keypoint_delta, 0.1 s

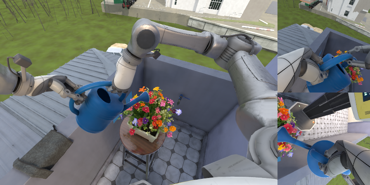R -98 354 356, -56 68 46, -13 48 -87, 0, tips 19 51 131, 26 57 135, 6 47 132, -11 52 130. L -206 343 277, 67 72 -14, 15 -32 -93, 0, tips 19 -50 132, 25 -58 135, 5 -48 132, -12 -55 131. Head -17 48. Camera 1596, 0 75 67, 100 0 0

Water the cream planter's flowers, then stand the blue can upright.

R508499504486491495484490494t492516492i495481491m500498499r500496498 L509474506483514493482514492t501477489i496518492m500504498r500505498
